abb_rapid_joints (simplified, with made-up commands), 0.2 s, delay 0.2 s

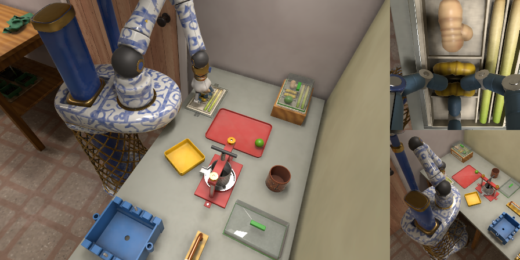R joints -78 49 -40 138 101 32 -7, 290 218 16, 3 11 -99, 73 -68 -6, 21, tips 0 -19 132, 15 8 132, -17 9 133. Torso joints 590. Base. Camera 446 -669 882, -13 61 -78, 98 21 0
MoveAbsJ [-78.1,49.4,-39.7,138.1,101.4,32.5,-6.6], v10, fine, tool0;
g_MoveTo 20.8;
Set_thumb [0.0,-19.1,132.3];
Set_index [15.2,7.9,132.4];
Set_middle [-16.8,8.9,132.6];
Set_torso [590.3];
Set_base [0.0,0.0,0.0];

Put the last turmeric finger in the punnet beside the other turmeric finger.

MoveAbsJ [-78.1,49.4,-39.7,138.1,101.5,32.5,-6.7], v10, fine, tool0;
g_MoveTo 24.3;
Set_thumb [0.0,-21.1,132.6];
Set_index [17.2,9.0,132.5];
Set_middle [-18.9,10.0,132.9];
Set_base [-0.1,0.1,0.0];
